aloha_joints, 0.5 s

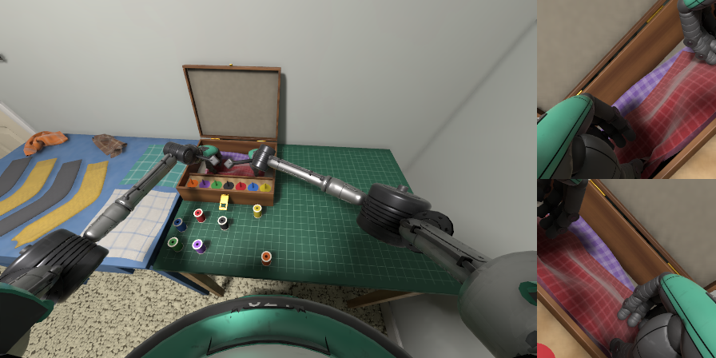R joints 55 7 -73 62 18 -52 55, 595 54 49, 11 2 -99, 97 20 11, 22, tips 15 28 124, 21 65 125, 4 65 125, -12 66 122, -28 68 110. L joints 35 32 -35 75 39 -47 4, 610 217 52, 10 -2 -99, -95 29 -10, 22, tips 15 -28 124, 21 -65 126, 4 -65 125, -13 -66 122, -28 -68 109. Torso joints 342. Base. Head 0 48. Camera 96 0 594, 64 0 -77, 0 -100 0
[0.603, 0.550, -0.612, 1.314, 0.673, -0.816, 0.070, 0.23, 0.015, -0.028, 0.124, 0.021, -0.065, 0.126, 0.004, -0.065, 0.125, -0.013, -0.066, 0.122, -0.028, -0.068, 0.109, 0.964, 0.121, -1.282, 1.090, 0.310, -0.912, 0.967, 0.23, 0.015, 0.028, 0.124, 0.021, 0.065, 0.125, 0.004, 0.065, 0.125, -0.012, 0.066, 0.122, -0.028, 0.068, 0.110, 0.342, 0.000, 0.000, 0.000, 0.000, 0.839]

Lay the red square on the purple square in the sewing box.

[0.615, 0.556, -0.609, 1.330, 0.681, -0.848, 0.075, 0.24, 0.015, -0.028, 0.124, 0.021, -0.065, 0.126, 0.004, -0.065, 0.125, -0.013, -0.066, 0.122, -0.027, -0.068, 0.109, 0.975, 0.127, -1.272, 1.110, 0.332, -0.937, 0.950, 0.23, 0.015, 0.028, 0.124, 0.021, 0.065, 0.125, 0.004, 0.065, 0.126, -0.012, 0.066, 0.122, -0.028, 0.068, 0.110, 0.342, 0.000, 0.000, 0.000, -0.001, 0.839]
